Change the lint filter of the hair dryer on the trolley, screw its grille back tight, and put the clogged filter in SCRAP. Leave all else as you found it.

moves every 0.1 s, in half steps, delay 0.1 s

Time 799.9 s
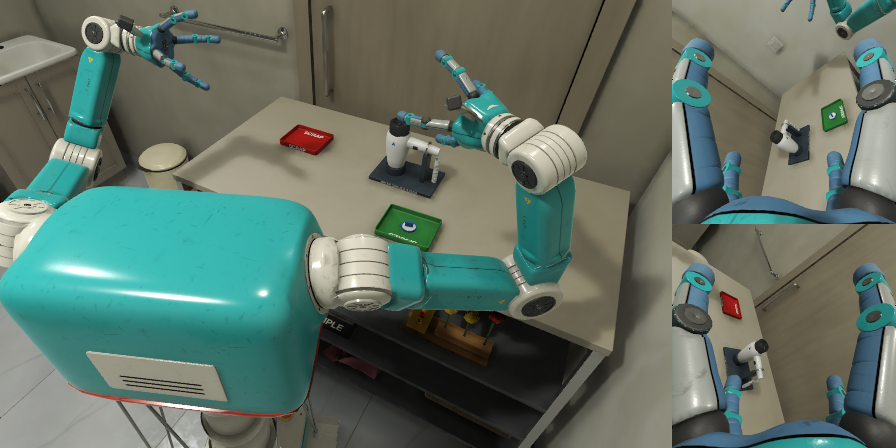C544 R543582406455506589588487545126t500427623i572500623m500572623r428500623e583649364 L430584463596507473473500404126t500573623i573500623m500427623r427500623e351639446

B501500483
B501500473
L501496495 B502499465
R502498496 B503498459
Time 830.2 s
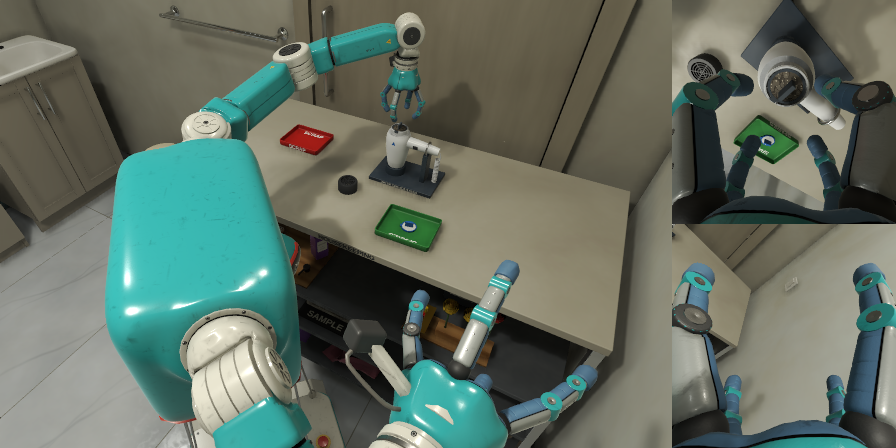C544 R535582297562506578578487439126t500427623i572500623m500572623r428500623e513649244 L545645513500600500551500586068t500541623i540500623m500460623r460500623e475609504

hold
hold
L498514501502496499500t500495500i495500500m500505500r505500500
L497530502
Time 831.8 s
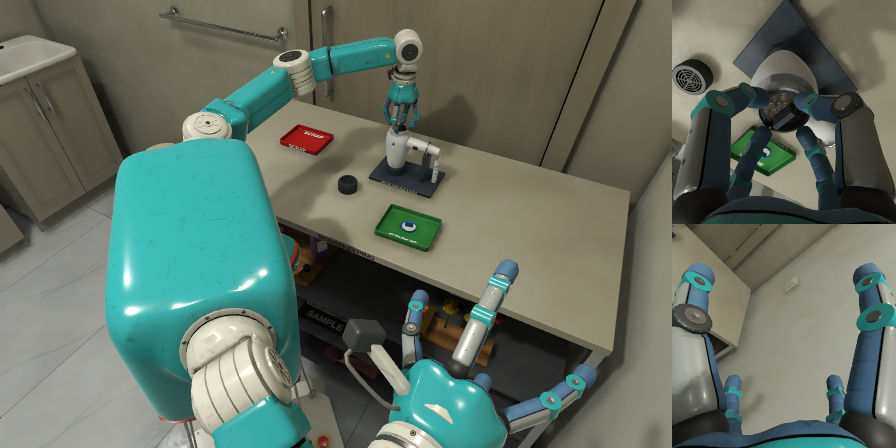C544 R535582297562506578578487439126t500427623i572500623m500572623r428500623e513649244 L545654514501600500549500587031t500520623i524500623m500476623r476500623e474614505

Lt500494500i495500500m500505500r505500500
Lt500494500i495500500m500505500r505500500
Lt500498500i495500500m500505500r505500500
Lt500500499i495500500m500506500r505500500
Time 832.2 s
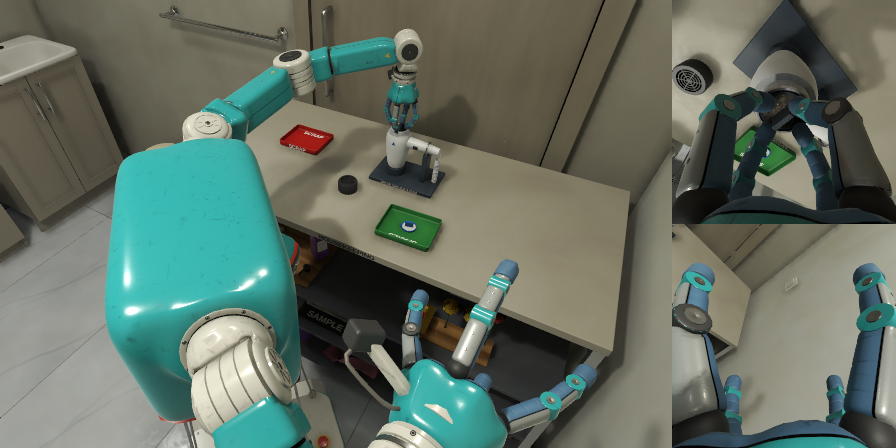C544 R535582297562506578578487439126t500427623i572500623m500572623r428500623e513649244 L545654514501600500549500587020t500514624i519500623m500481623r481500623e474614505

Li495500500m500501500r505500500
Li495500500m500500499r505500500
Li495500500r505500500
Li494500500r505500500
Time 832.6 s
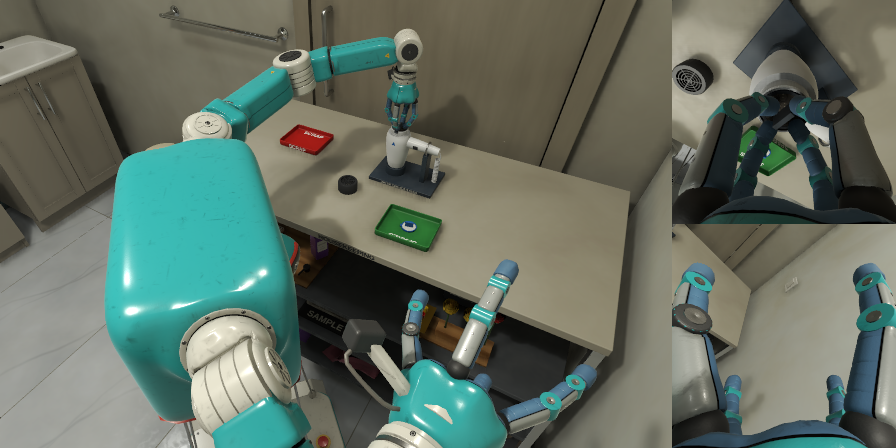C544 R535582297562506578578487439126t500427623i572500623m500572623r428500623e513649244 L545654514501600500549500587020t500516624i514500623m500482624r486500623e474614505

Li494500500r506500500
Li494500500r506500500
Li494500500r506500500
Lt500498499i497500498m500503499r503500498
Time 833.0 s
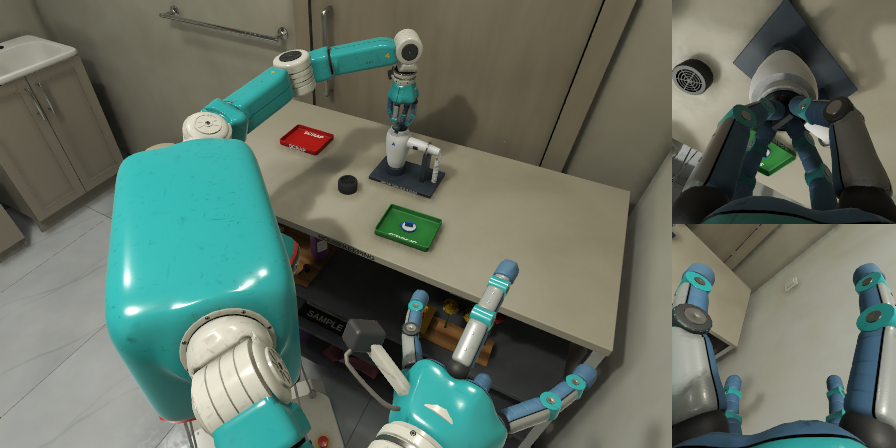C544 R535582297562506578578487439126t500427623i572500623m500572623r428500623e513649244 L545654514501600500549500587021t500515623i508500624m500481623r491500624e474614505

Lt500495498i492500495m500508497r508500495
Lt500491496i487500491m500513494r512500491
L497494499t500491495i486500491m500514493r514500491
L496472500503500498500m500513494
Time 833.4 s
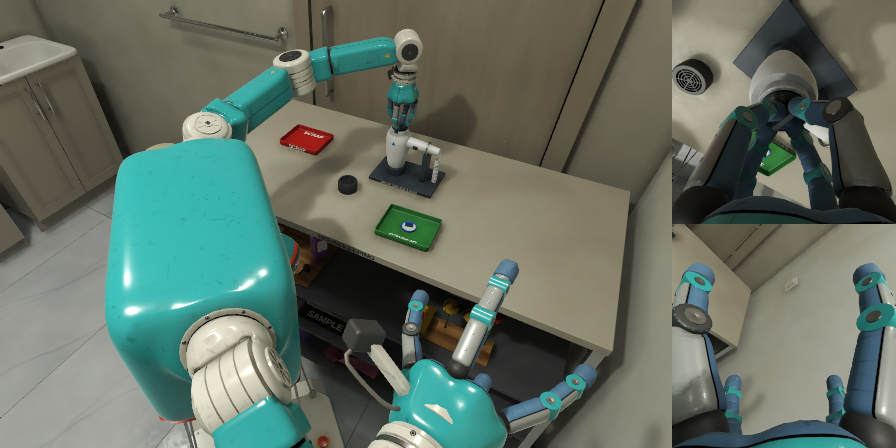C544 R535582297562506578578487439126t500427623i572500623m500572623r428500623e513649244 L545654514501600500549500587018t500514623i507500623m500483623r493500623e474614505

L491450505505500492500
L466444520516498479500t500492496
L438452537525498467500
L417466549535498461500
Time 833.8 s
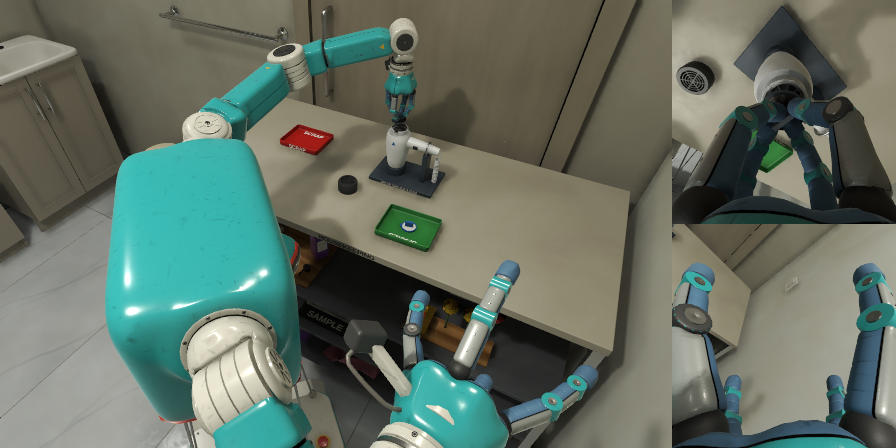C544 R535582297562506578578487439126t500427623i572500623m500572623r428500623e513649244 L542647516508599506548491587017t500514622i506500623m500483623r493500623e467610509

L414480551542496457500
L413492549544496460500
L411498550543494470500
L410506553529494485500
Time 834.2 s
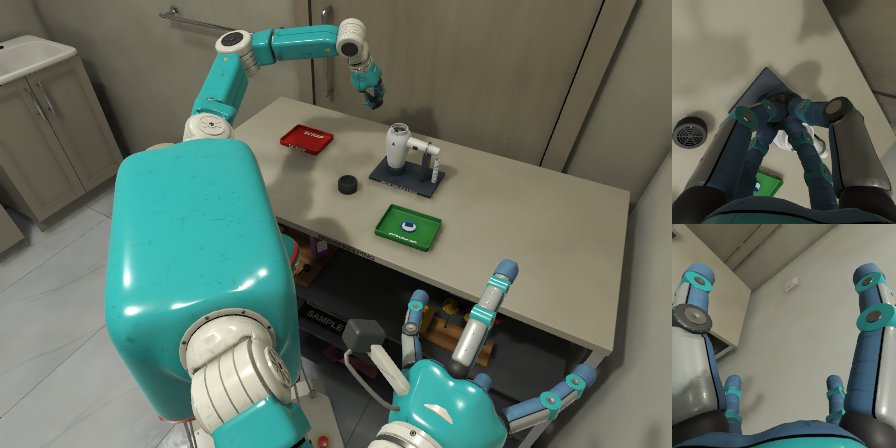C544 R535582297562506578578487439126t500427623i572500623m500572623r428500623e513649244 L525642528536586536536452580017t500514622i506500623m500483623r493500623e434606517

L413512554516492500500
L415518557510492508500
L417526556506492510500
L419534555503490512500
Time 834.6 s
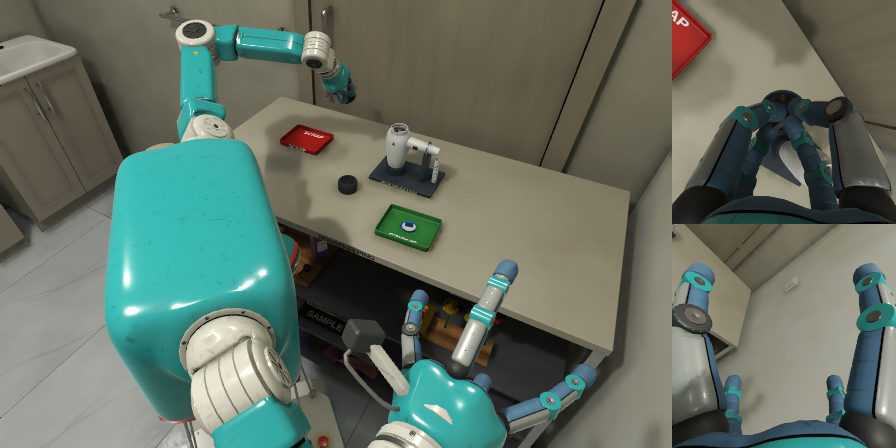C544 R535582297562506578578487439126t500427623i572500623m500572623r428500623e513649244 L506644541537577551530438572017t500514622i506500623m500483623r493500623e413599512

L420540554495490515500
L427550553478492522500
L432560550461494528500
L443570545450494529500
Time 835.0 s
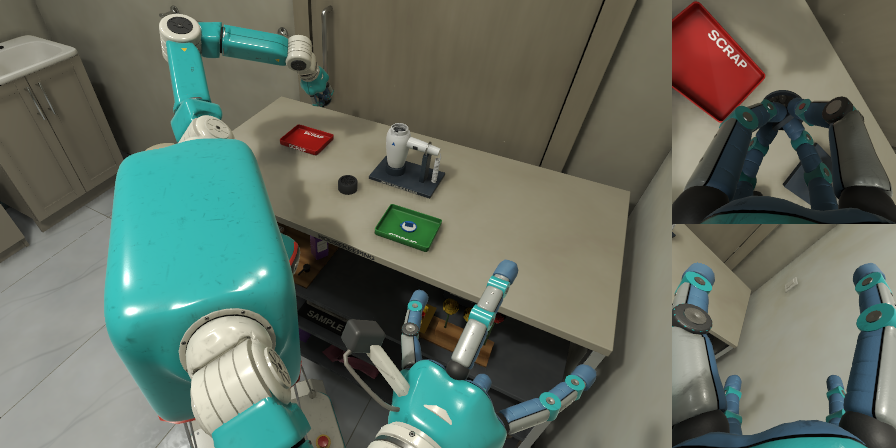C544 R534582297562506578578487439126t500427623i572500623m500572623r428500623e513649244 L488654552524584548532446578017t500514622i506500623m500483623r493500623e406595509

L452578537445496528500
L465580528449498523500
L478574518461498516500
L487564510476498510500
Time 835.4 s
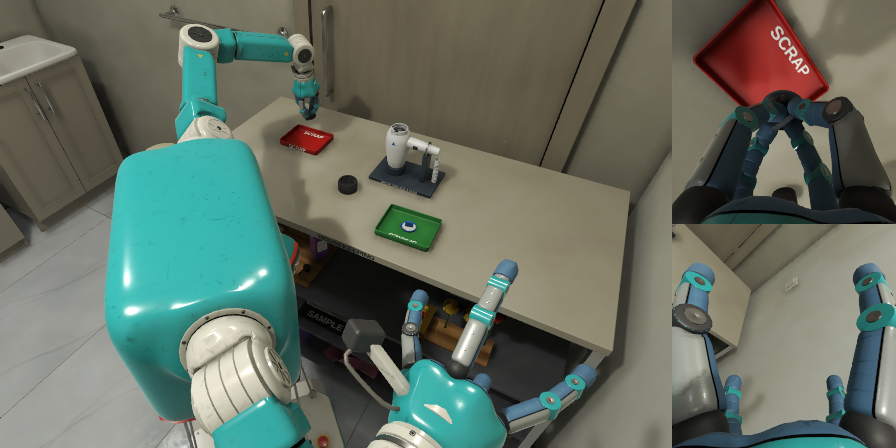C544 R535582297562506578578487439126t500427623i572500623m500572623r428500623e513649244 L477671560504599512537487592017t500514622i506500623m500483623r493500623e416603514

L493550504
L496528500498500501500
hold
L498498501
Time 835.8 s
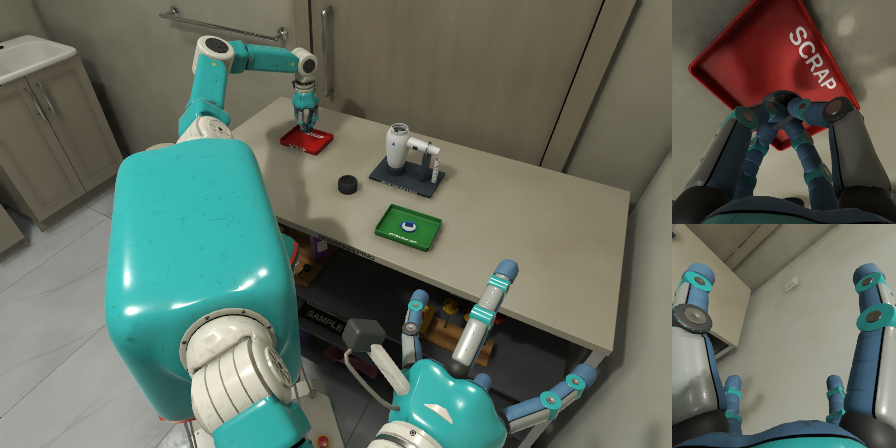C544 R534582297562506578578487439126t500427623i572500623m500572623r428500623e513649244 L475683561500600500537500593017t500514622i506500623m500483623r493500623e421610517

hold
hold
hold
L500512500
L500528500
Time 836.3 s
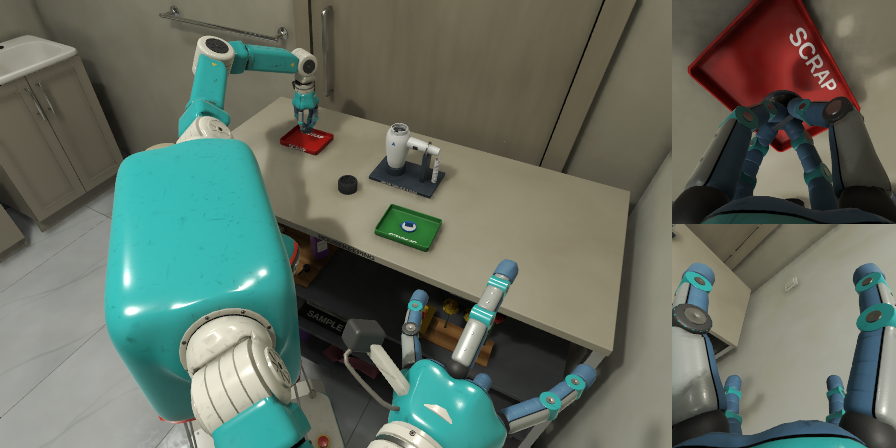C544 R534582297562506578578487439126t500427623i572500623m500572623r428500623e513649244 L475683561500600501536499593017t500514622i506500623m500483623r493500623e421610517

L500534500
L500532500e511508503
L499526498
L499516498500500500500
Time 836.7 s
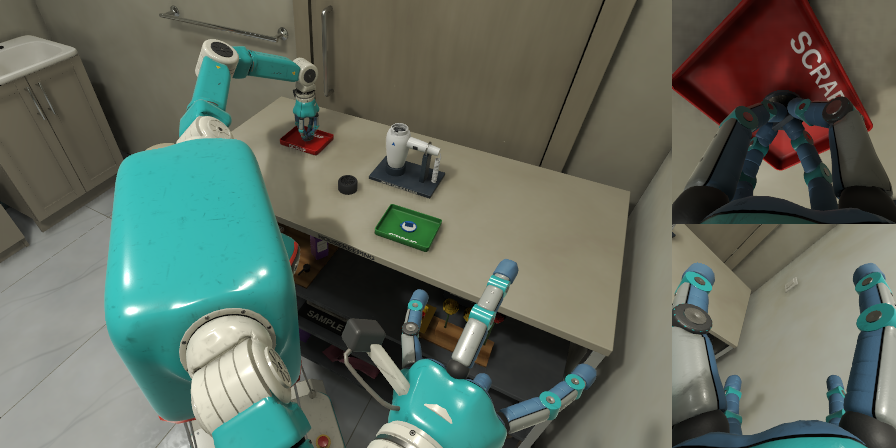C544 R535582297562506578578487439126t500427623i572500623m500572623r428500623e513649244 L475691561500600500536500593017t500514622i506500623m500483623r493500623e423612517

L497508499
hold
hold
hold
L500498500500498500500t500496498i493500496m500506497r507500496
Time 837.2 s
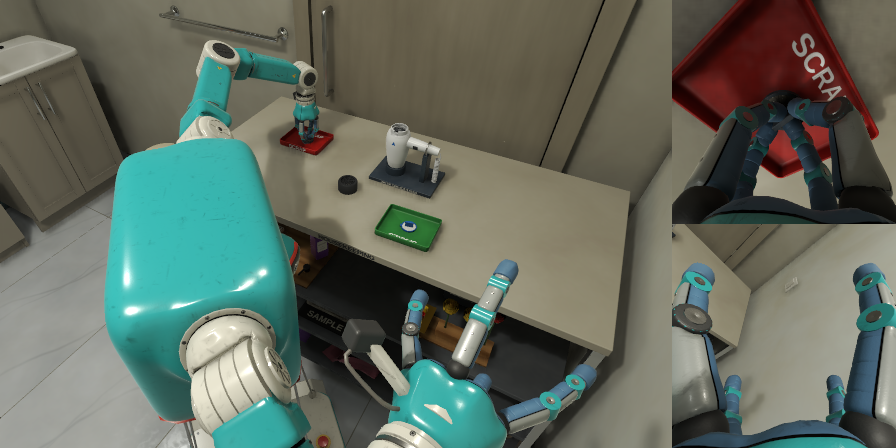C544 R535582297562506578578487439126t500427623i572500623m500572623r428500623e513649244 L475693561500600500536500593017t500514622i506500623m500483623r493500623e423613518

Lt500501500i499500500m500501500r501500500
L500496500t500502500i501500500m500499500r498500500
L500492500500502500500t500503500i503500500m500497500r497500500
L501472497t500503499i504500499m500496499r496500499
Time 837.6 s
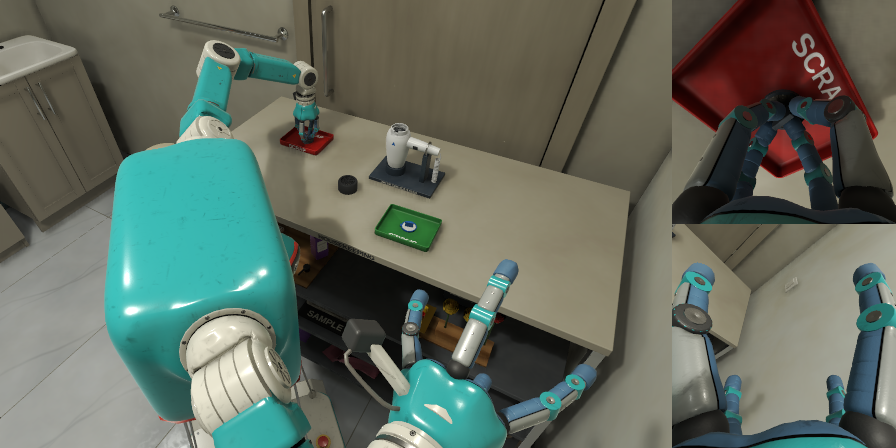C544 R535582297562506578578487439126t500427623i572500623m500572623r428500623e513649244 L475693561500600500536500593021t500516623i508500624m500482623r491500623e423613518

L506454490505500497500t500507500i513500499m500492500r488500500
L526458466520500491500t500516500i522500500m500484500r479500500
L547472438535500484500t500521501i526500501m500479501r474500501
L557482423544498476500t500515500m500485500r480500500
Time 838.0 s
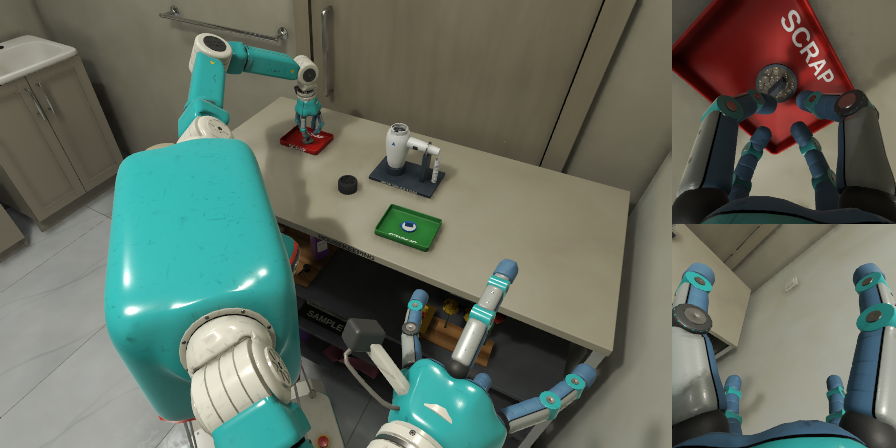C544 R534582297562506578578487439126t500427623i572500623m500572623r428500623e513649244 L479685556504599511536488593041t500526623i522500623m500472623r478500623e419608516

L557486420547500470500t500507500i512500500m500494500
L557490415544502465500t500502500
L559494412538502462500
L563492410522502466500
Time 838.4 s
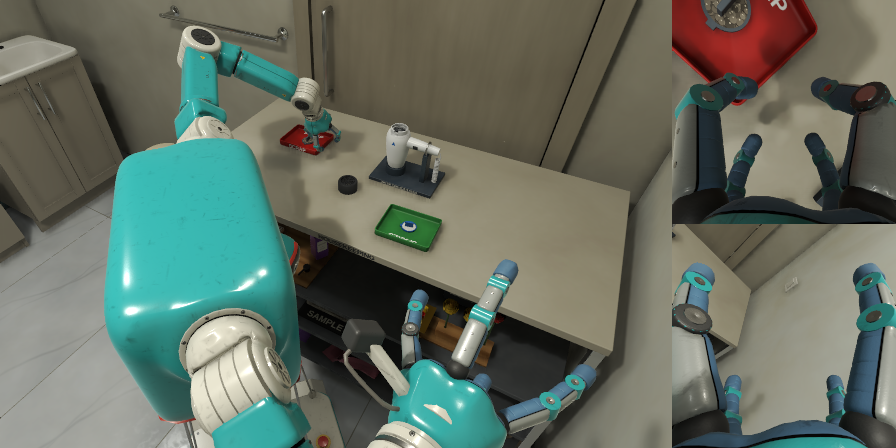C544 R534582297562506578578487439126t500427623i572500623m500572623r428500623e513649244 L493683539526586543529450582062t500538623i537500623m500462623r463500623e414603514

L564492411503504477500
L563494414493504483500
L561494415487504487500
L559494414487504489500e554528510
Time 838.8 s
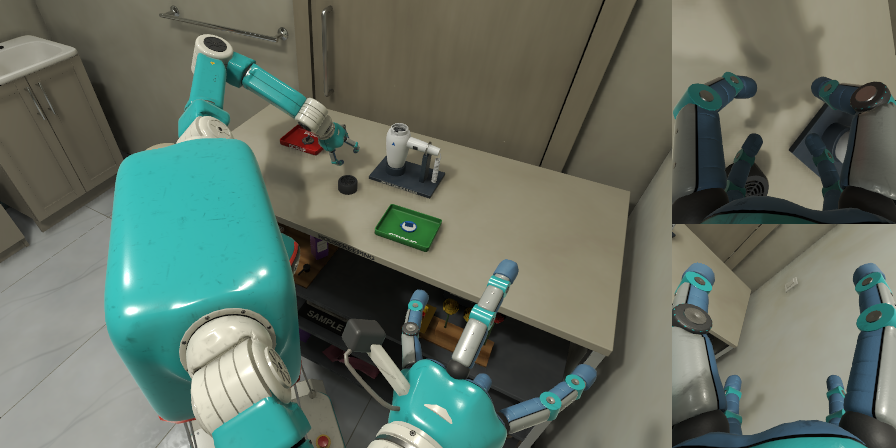C544 R535582297562506578578487439126t500427623i572500623m500572623r428500623e513649244 L507681520541579544522444580062t500538623i537500623m500462623r462500623e420609517

L559494414487504489500
L558494413486504488500
L555498412484504489500
L555496412483506494500
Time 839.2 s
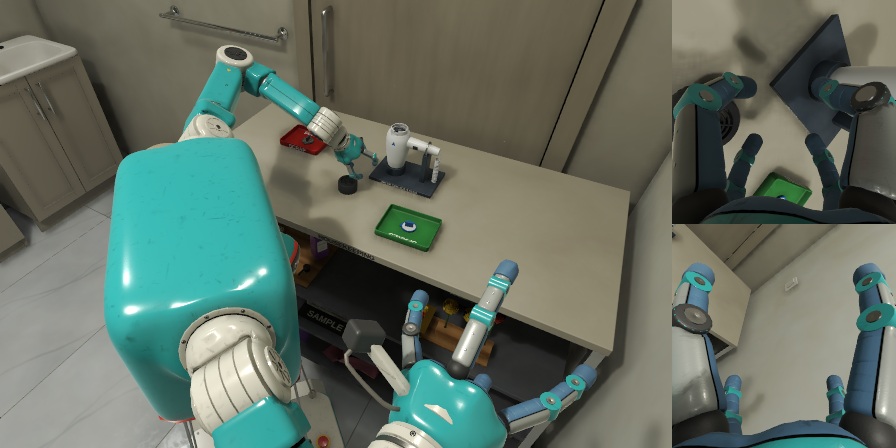C544 R535582297562506578578487439126t500427623i572500623m500572623r428500623e513649244 L520681500550580534519451585062t500538623i538500623m500462623r462500623e433616518

L557496411481506500500e576534490
L558496413476502514500e589522485
L558498413471500533500
L558498413470502548500
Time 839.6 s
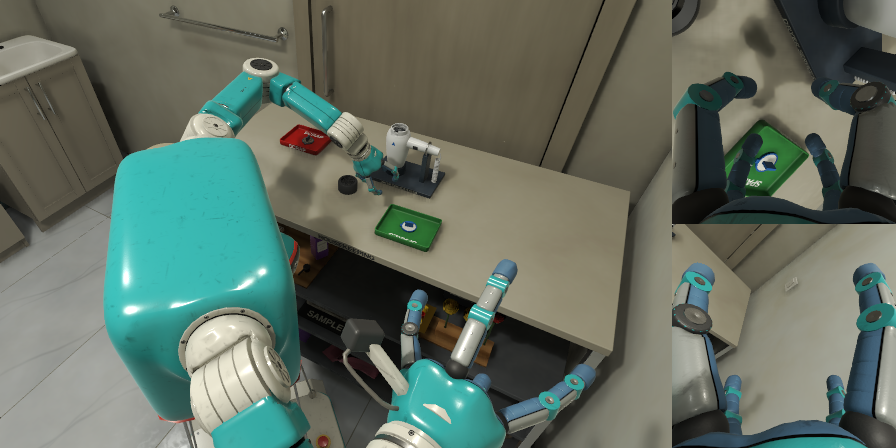C544 R534583297562506578578487439126t500427623i572500623m500572623r428500623e513649244 L533681481545587519524467591062t500538623i538500623m500462623r462500623e450623516

L558496413471502554500
L550500415479500552500
L545502422488500542500
L535506438493500527500
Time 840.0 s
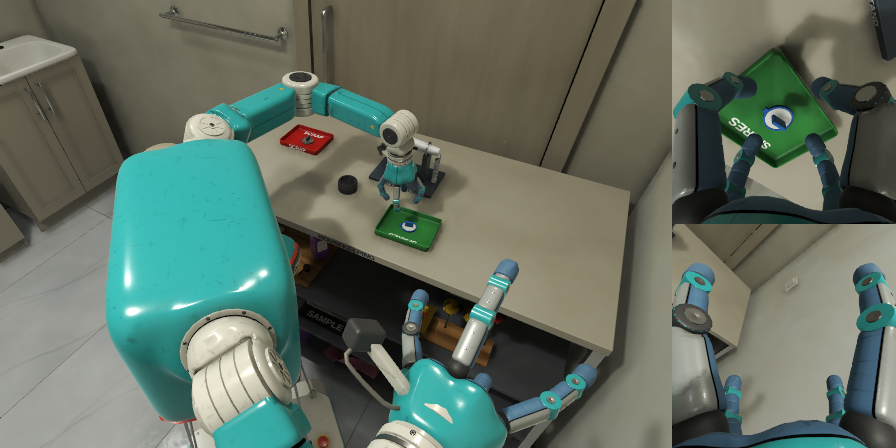C544 R535582297562506578578487439126t500427623i572500623m500572623r428500623e513649243 L544681461508600502532495595062t500538623i538500623m500462623r462500623e477627504

L524510454
L513506474499498503500
L504500491
hold
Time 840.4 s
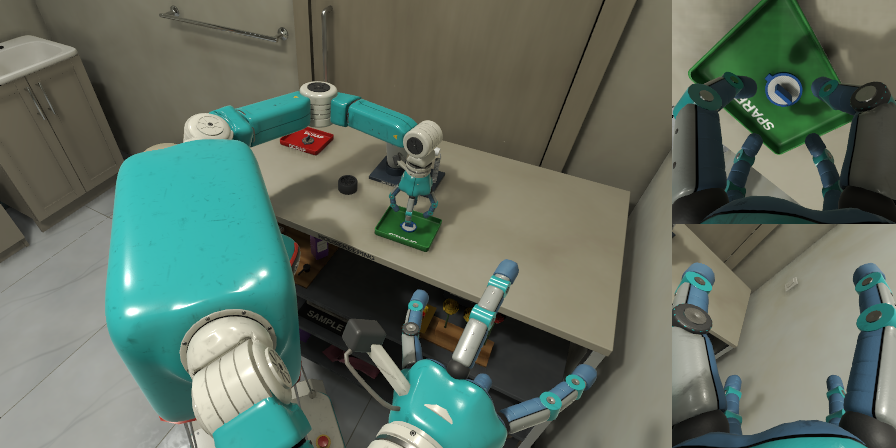C544 R535582297562506578578487439126t500427623i572500623m500572623r428500623e513649243 L548683453499600500531501595062t500538623i538500623m500462623r462500623e488629493

hold
hold
L497514499501502497500t500499500i498500500m500502500r501500500
L496528500t500495500i495500500m500505500r505500500
L496532500
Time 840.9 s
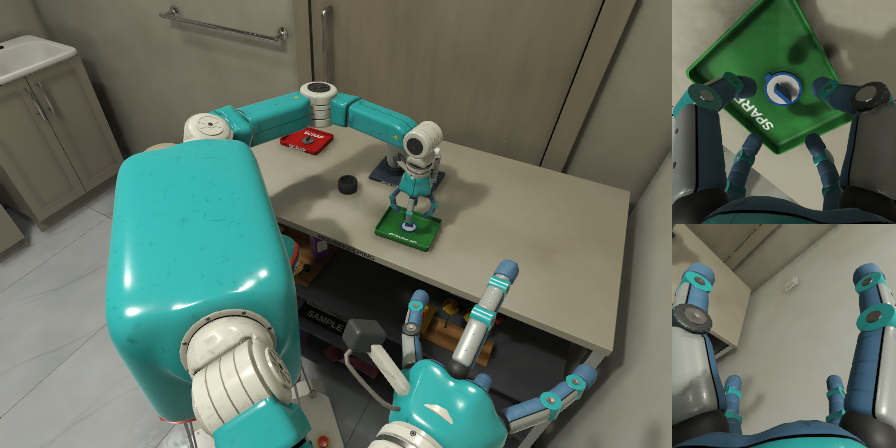C544 R535582297562506578578487439126t500427623i572500623m500572623r428500623e513649243 L548684453500600500532500595062t500538623i537500623m500462623r462500623e488630493

L497530499500502500500t500495500i495500500m500505500r505500500
L497524499t500495500i495500500m500505500r505500500
L498516501t500495500i495500500m500505500r505500500
L500506500t500495500i495500500m500505500r505500500
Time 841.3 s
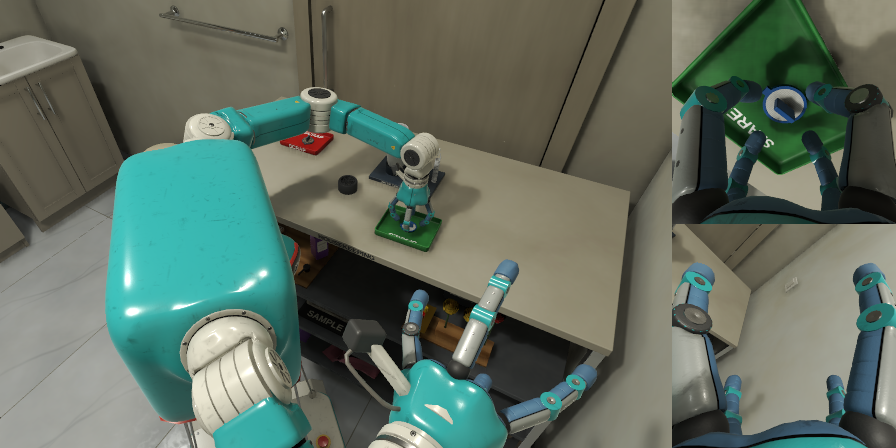C544 R535582297562506578578487439126t500427623i572500623m500572623r428500623e513649243 L548691453500600500533500594051t500532623i532500623m500468623r468500623e488633493

L500500500t500495500i495500500m500505500r505500500
Lt500495500i495500500m500505500r505500500
Lt500495500i495500500m500505500r505500500
Lt500495500i495500500m500505500r505500500
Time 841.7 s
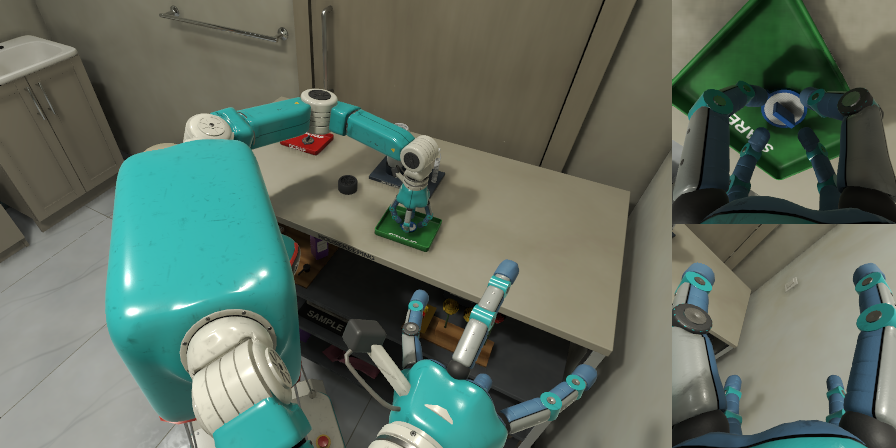C544 R535582297562506578578487439126t500427623i572500623m500572623r428500623e513649243 L548693453500600500533500594039t500526623i526500623m500473623r473500623e488634493

Lt500495500i495500500m500505500r505500500
Lt500495500i495500500m500505500r505500500
Lt500495500i494500500m500505500r505500500
Lt500495500i494500500m500505500r505500500
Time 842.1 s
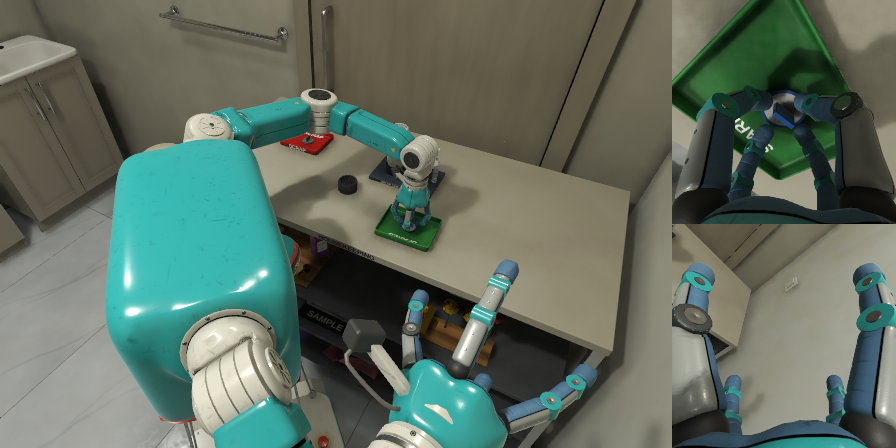C544 R535582297562506578578487439126t500427623i572500623m500572623r428500623e513649243 L548693453500600500533500594028t500520623i521500623m500479623r479500623e488634493

Lt500495500i494500500m500505500r505500500
Lt500495500i494500500m500505500r505500500
Lt500495500i498500500m500505500r501500500
Lt500495500i499500499m500505500
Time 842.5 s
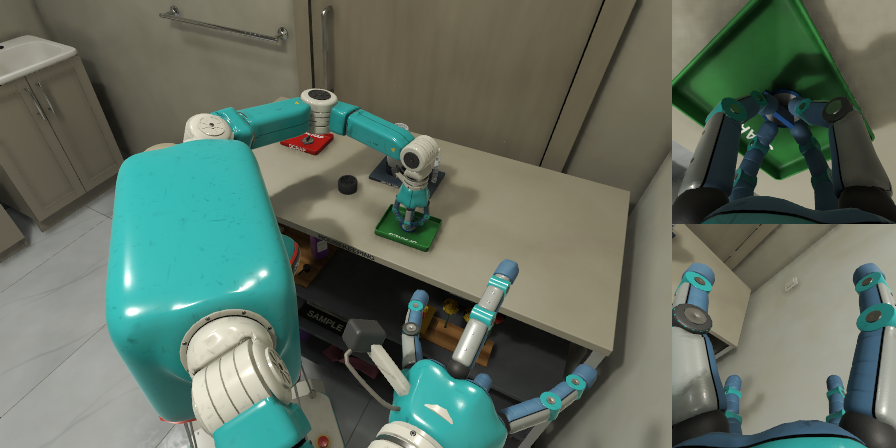C544 R535582297562506578578487439126t500427623i572500623m500572623r428500623e513649243 L548693453500600500533500594016t500514623i516500624m500484623r483500624e488634493

Lt500495500m500506500
Lt500495500m500506500
Lt500495500m500506499
Lt500495500m500506499
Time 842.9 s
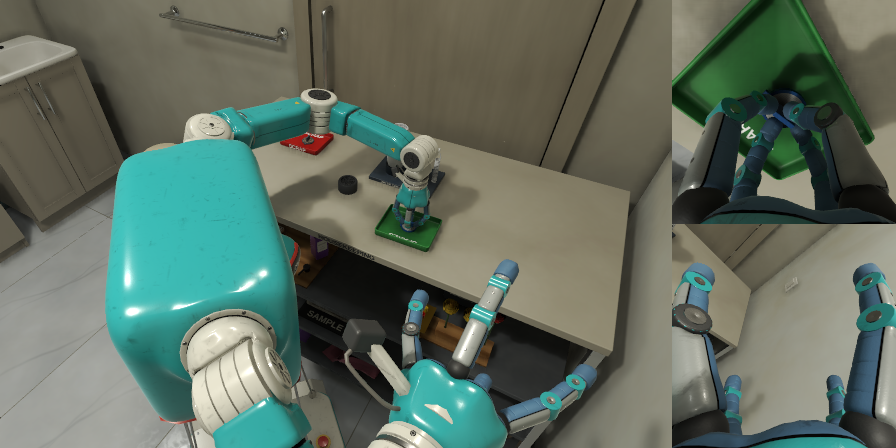C544 R535582297562506578578487439126t500427623i572500623m500572623r428500623e513649243 L548693453500600500533500594005t500508623i516500624m500490624r482500624e488634493

Lt500499499i496500499m500503499r504500499
Lt500496496i491500496m500508495r509500496
Lt500492494i486500493m500513492r514500493
L497494499t500490494i486500492m500514491r515500492
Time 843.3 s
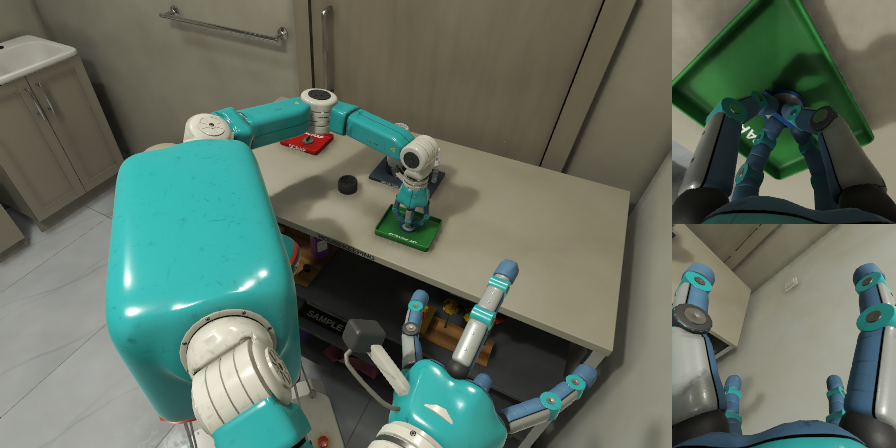C544 R535582297562506578578487439126t500427623i572500623m500572623r428500623e513649243 L548692453500600500533500594002t500507623i515500624m500492624r483500624e488634493

L497472499t500491495i486500493m500513492r514500493
L500442500500498496500
L499416503502488480500
L495402508502476464500
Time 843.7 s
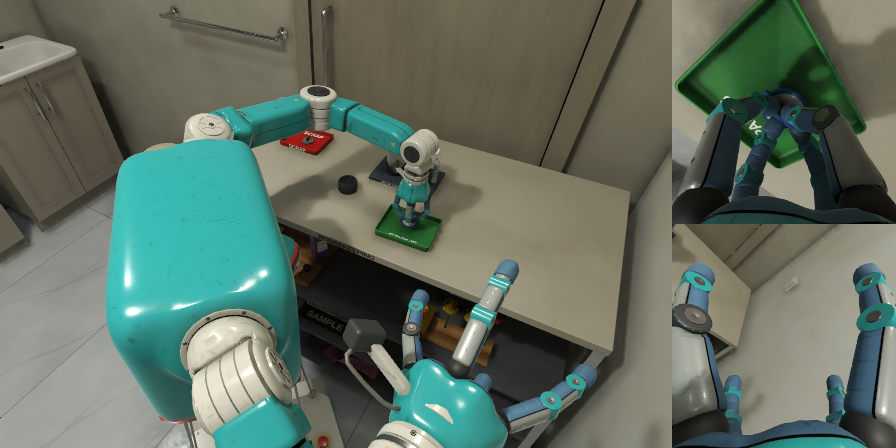C544 R535582297562506578578487439126t500427623i572500623m500572623r428500623e513649243 L548687453501600500532500595000t500506622i514500623m500492623r484500623e487631494

L493398516501466451500
L492406526499462443500
L491412536496458442500
L492418546492456447500
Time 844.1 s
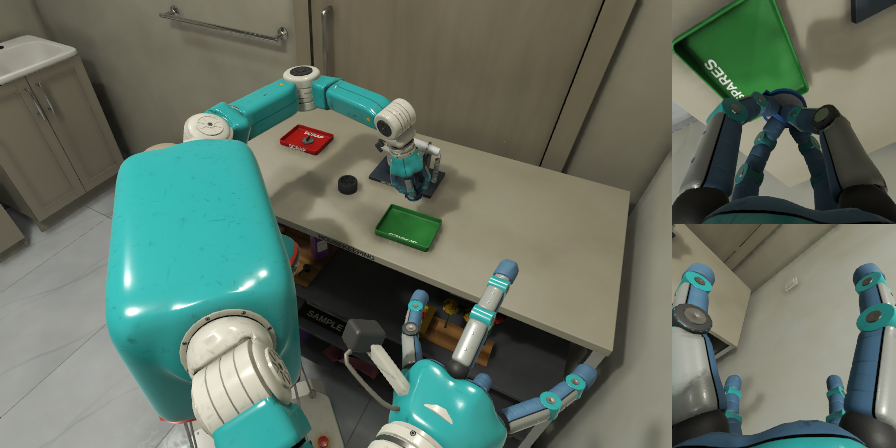C544 R535582297562506578578487439126t500427623i572500623m500572623r428500623e513649244 L548666457535593505508491599000t500506622i514500623m500492623r484500623e477622504

L494422561487452459500e439476534
L494426576482448473500e447472524
L495436586479448492500e457472518
L498448594476448507500e475472508
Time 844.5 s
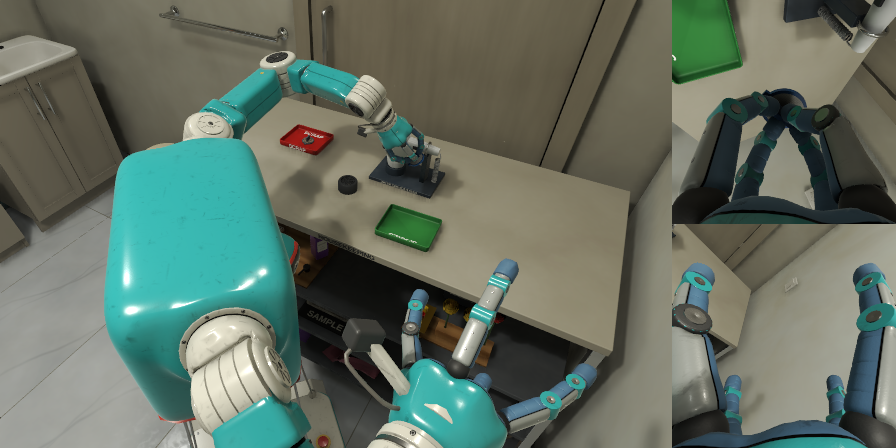C544 R535582297562506578578487439126t500427623i572500623m500572623r428500623e513649244 L547648470559579516470503595000t500506622i514500623m500492623r484500623e463616511

L500460598472448523500e496474498
L499474596470452539500e517482490
L498484592469458546500e540490481
L497496590470464548500e550492475
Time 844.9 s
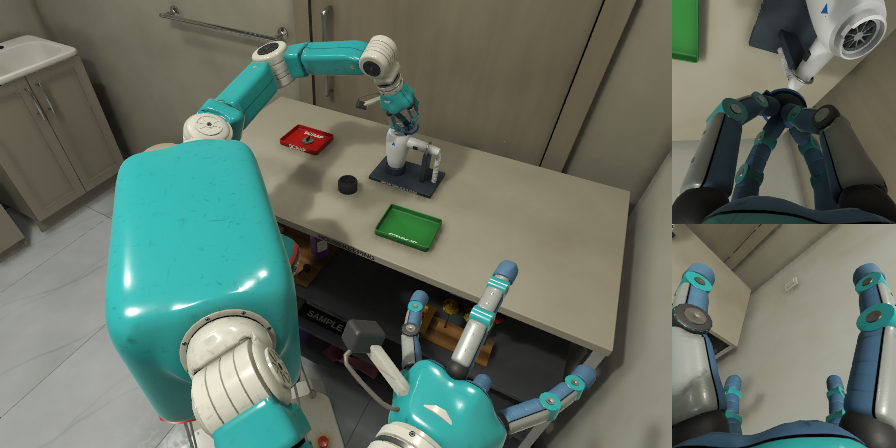C544 R535582297562506578578487439126t500427623i572500623m500572623r428500623e513649243 L546640491539591518435513575000t500506622i514500623m500492623r484500623e462611511

L498512587474468543500
L498522580478472534500
L497532558487482522500
L497536534494490510500
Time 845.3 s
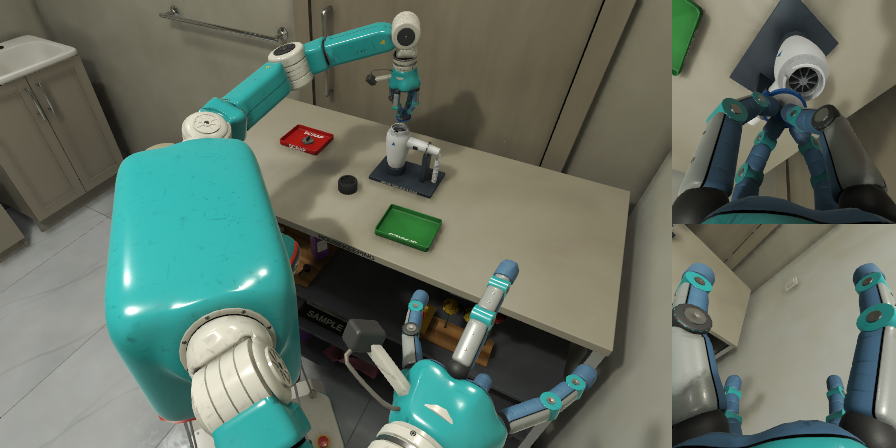C544 R535582297562506578578487439126t500427623i572500623m500572623r428500623e513649244 L545642509505600503416503555000t500506622i514500623m500492623r484500623e473610505

L496524516
hold
hold
hold
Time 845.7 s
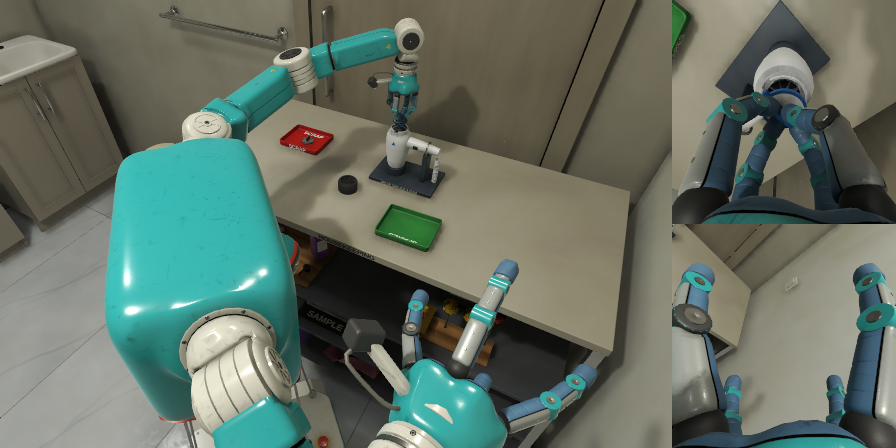C544 R535582297562506578578487439126t500427623i572500623m500572623r428500623e513649244 L545648514500600500414500551000t500506622i514500623m500492623r484500623e475612505

L500506500
L502516499500498500500
L501520497
L499518498
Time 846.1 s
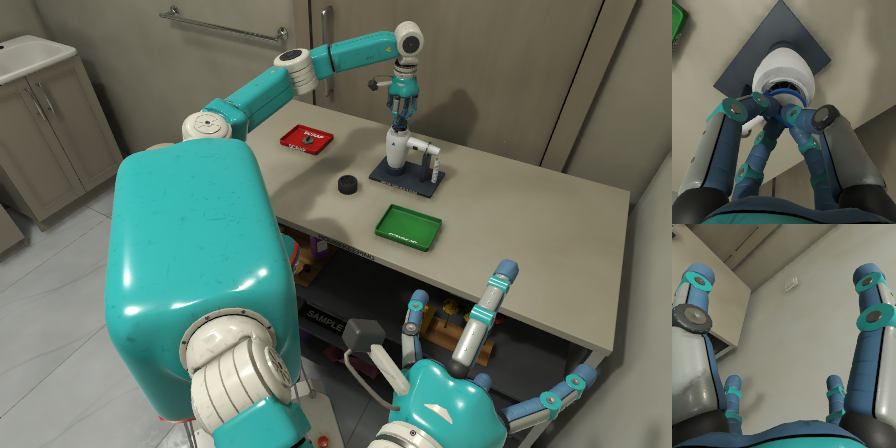C544 R535582297562506578578487439126t500427623i572500623m500572623r428500623e513649244 L545650514500600500414500550000t500506622i514500623m500492623r484500623e475613505

L498516501
L498512501
L499506498
Li487501493m500512493r514501493
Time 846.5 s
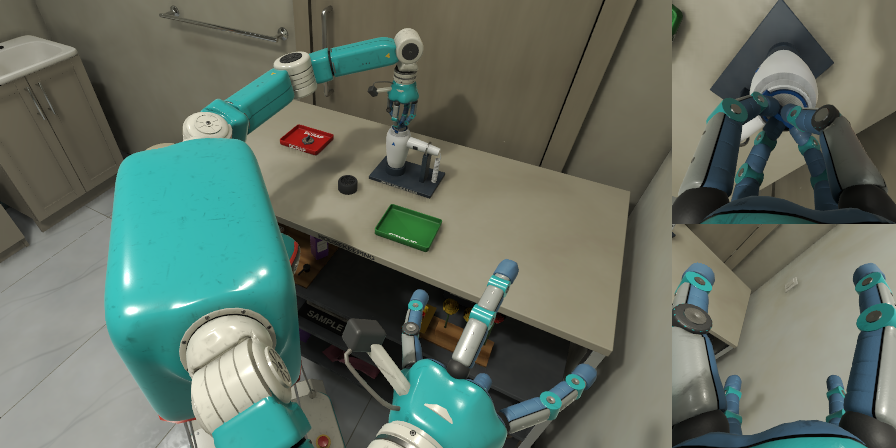C544 R535582297562506578578487439126t500427623i572500623m500572623r428500623e513649244 L545654514500600500414500550000t500506622i514500623m500493623r484500623e474615505

L498498501i487501493r514501493
Li487501493r514501493
Li487501493r513501493
Li487501493r513501493
Lt500496498i493501497m500506497r507501497
L499498498500498500500t500501500i499500500m500501500r500500501
Lt500502500i501500500m500499500r499500500
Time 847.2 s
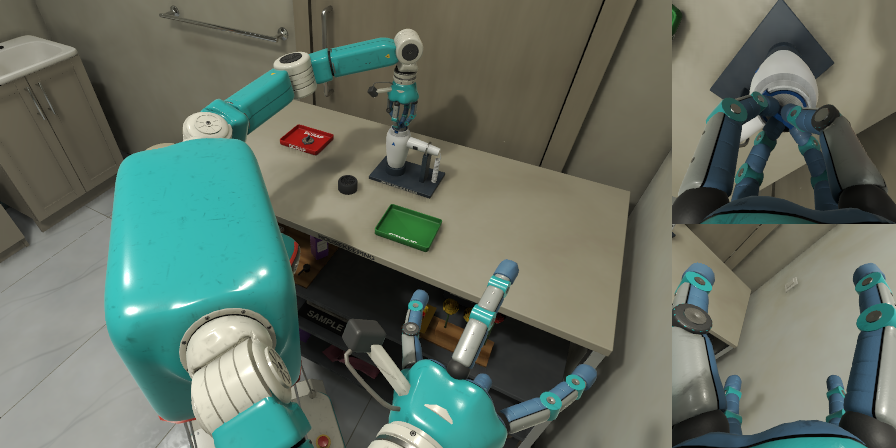C544 R535582297562506578578487439126t500427623i572500623m500572623r428500623e513649244 L545654514500600500414500550001t500506623i515500623m500492623r484500623e474615505

Lt500503500i503500500m500497500r497500500
L498492501500502500500t500503499i504500499m500496499r497500499
L498480501t500511500i508500500m500489500r492500500
L499468498t500518500i516500500m500482500r485500500
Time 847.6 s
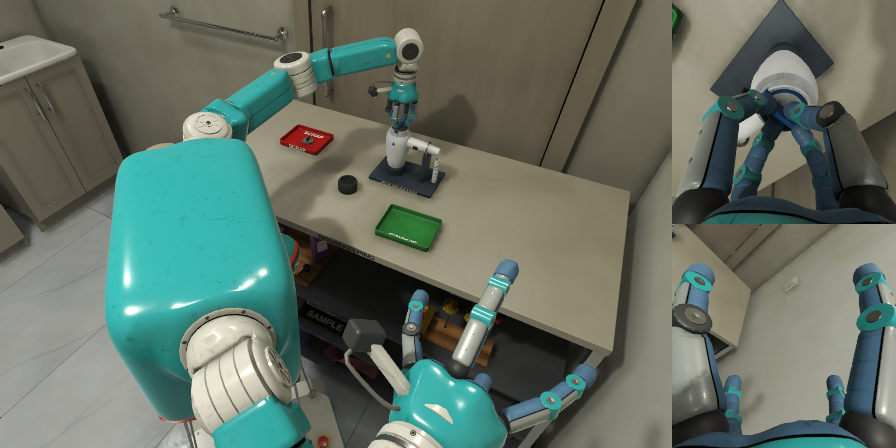C544 R535582297562506578578487439126t500427623i572500623m500572623r428500623e513649244 L545653514500600500414500550007t500510622i518500623m500489623r481500623e474615505

L499460498t500521500i522500500m500476500r478500500
L499466498t500527500i527500500m500472500r473500500
Lt500529500i529500500m500470500r471500500
Lt500530500i530500500m500470500r470500500
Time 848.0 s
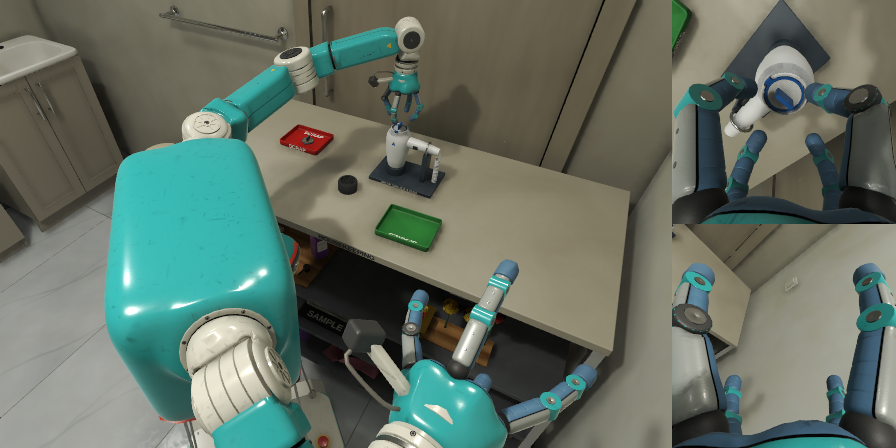C544 R535582297562506578578487439126t500427623i572500623m500572623r428500623e513649244 L545647514500600500414500550059t500536623i541500623m500464623r458500624e475612504

L498498501t500520500m500476499
Lt500514500i511500499m500485499r489500499
Li502500499r499500499
hold
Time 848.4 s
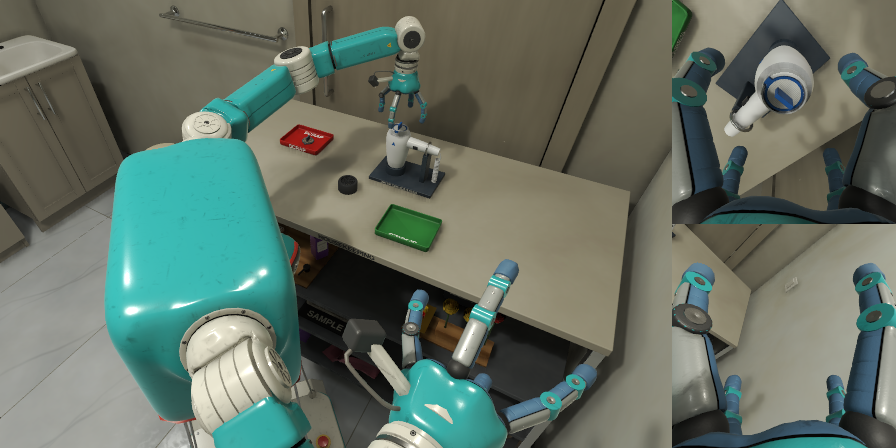C544 R535582297562506578578487439126t500427623i572500623m500572623r428500623e513649244 L545647514500600500414500550112t500562623i565500623m500437623r434500624e475612504

Lm500499500
L485492495504502495500
L469484486507504489500
L453488479514506480500
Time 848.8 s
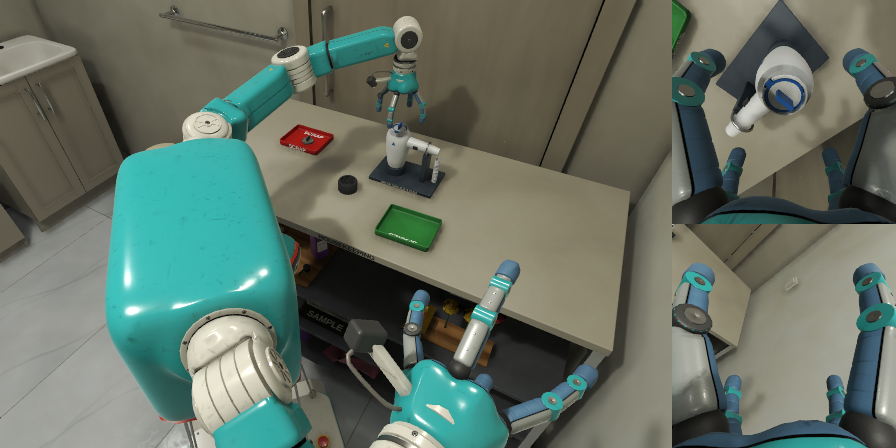C544 R535582297562506578578487439126t500427623i572500623m500572623r428500623e513649244 L543646513502600502414501551115t500565623i564500623m500436623r436500623e473612505

L443502473517510474500
L439514471520512472500
L434524467525518471500
L425536463531524470500
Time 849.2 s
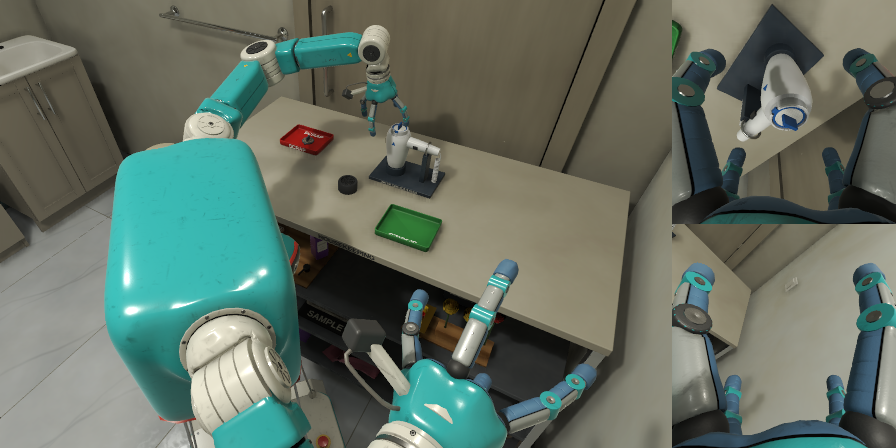C544 R535582297562506578578487439126t500427623i572500623m500572623r428500623e513649244 L531648508523596516419509558116t500565623i564500623m500436623r435500623e453612515

L421548461521526485500
L427560462502522511500
L440570468486520531500
L451578476475520545500
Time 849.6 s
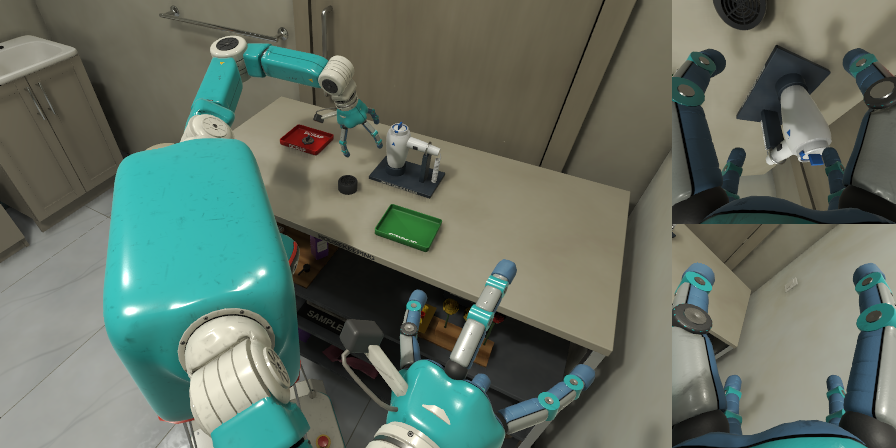C544 R534582297562506578578487439126t500427623i572500623m500572623r428500623e513649244 L516660500529593521431506572116t500565623i564500623m500436623r435500623e434610517

L462578483474518543500
L473572490478514534500
L484562493485508523500
L492552495493504511500
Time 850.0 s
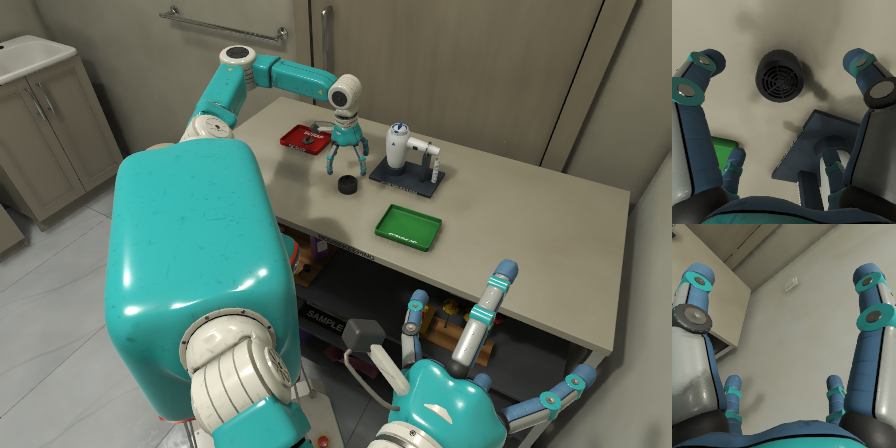C544 R535582297562506578578487439126t500427623i572500623m500572623r428500623e513649244 L508677497503600502440501580116t500565623i564500623m500436623r435500623e437616518

L496532498
hold
hold
L500498500
